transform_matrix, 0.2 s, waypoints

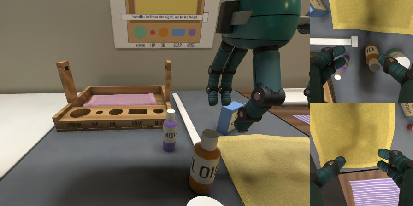R 331 -328 896, 4 0 -100, 99 -16 4, 54, tips 0 -36 145, 12 35 147, -12 35 146. L 364 -157 899, 3 1 -100, -99 15 -3, 54, tips 0 36 145, 12 -35 147, -12 -35 147. Base. Head -9 26. Camera 193 -14 998, 89 -14 -43, -15 -99 0
right matrix: 0.163 0.986 0.038 0.331 0.987 -0.163 -0.004 -0.328 0.003 0.038 -0.999 0.896; gripper: 0.054; thumb: 0.000 -0.036 0.145; index: 0.012 0.035 0.147; middle: -0.012 0.035 0.146
left matrix: -0.151 -0.988 0.035 0.364 -0.988 0.152 0.007 -0.157 -0.012 -0.033 -0.999 0.899; gripper: 0.054; thumb: 0.000 0.036 0.145; index: 0.012 -0.035 0.147; middle: -0.012 -0.035 0.147
base: 0.000 0.000 0.000
head: -0.151 0.450

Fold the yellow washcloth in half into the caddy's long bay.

right matrix: 0.165 0.986 0.033 0.305 0.986 -0.165 -0.005 -0.365 0.001 0.033 -0.999 0.866
left matrix: -0.153 -0.988 0.033 0.348 -0.988 0.153 0.003 -0.195 -0.008 -0.033 -0.999 0.869; thumb: 0.000 0.037 0.145; index: 0.012 -0.035 0.146
base: 0.000 0.001 0.001
head: -0.148 0.450
